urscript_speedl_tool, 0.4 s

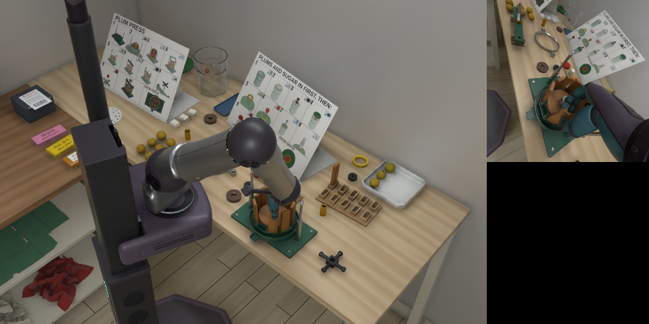R 104 1262 1131, -2 100 -3, 1 3 100, 19, tips 15 29 124, 24 64 125, 6 63 125, -10 40 66, -22 39 59. Base. Camera 1391, 1 68 73, 100 -1 0

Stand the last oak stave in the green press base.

speedl(in_tool([-0.130, 0.132, -0.048, -0.02, -0.03, -0.55]), a=5)
rq_move(205)
set_thumb([0.000, 0.000, 0.000])
set_index([0.000, 0.000, 0.000])
set_middle([0.000, 0.000, 0.000])
set_ring([0.000, 0.000, 0.000])
set_little([0.000, 0.000, 0.000])
set_base([0.000, 0.000, 0.000])
